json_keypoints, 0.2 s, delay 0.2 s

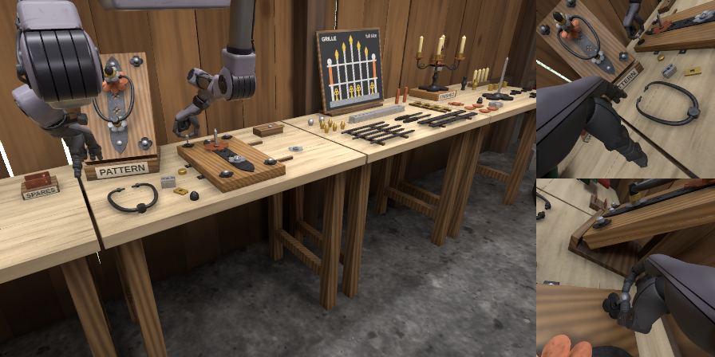R 451 -151 893, 3 5 -100, 49 87 6, 5, tips 14 31 108, 22 57 110, 5 45 63, -12 43 56, -28 40 51. L 160 220 974, 0 0 -100, -88 48 0, 96, tips 15 12 123, 26 -105 124, 5 -106 125, -16 -106 122, -40 -102 103. Base. Camera -822 250 1323, 77 -47 -43, -53 -85 -3
{"right": {"points": [448.0, -157.3, 1013.1, 444.9, -161.7, 892.6, 457.3, -140.0, 894.1], "thumb": [14.3, 31.0, 107.8], "index": [21.8, 57.4, 109.7], "middle": [5.0, 44.8, 62.8], "ring": [-11.7, 42.5, 55.9], "little": [-27.7, 39.9, 51.2]}, "left": {"points": [159.9, 219.9, 1093.6, 109.2, 247.7, 973.5, 211.0, 192.1, 973.6], "thumb": [15.0, 12.0, 123.1], "index": [25.9, -105.4, 124.4], "middle": [5.0, -106.2, 125.3], "ring": [-16.1, -106.3, 121.7], "little": [-39.7, -102.0, 103.2]}, "base": [0.0, 0.0, 0.000]}

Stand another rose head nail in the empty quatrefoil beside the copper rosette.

{"right": {"points": [448.7, -160.4, 1010.4, 447.0, -160.5, 890.0, 456.9, -143.2, 891.6], "thumb": [19.3, 52.1, 97.8], "index": [19.8, 37.4, 96.7], "middle": [5.0, 44.9, 62.8], "ring": [-11.6, 42.6, 55.8], "little": [-27.5, 40.0, 51.1]}}
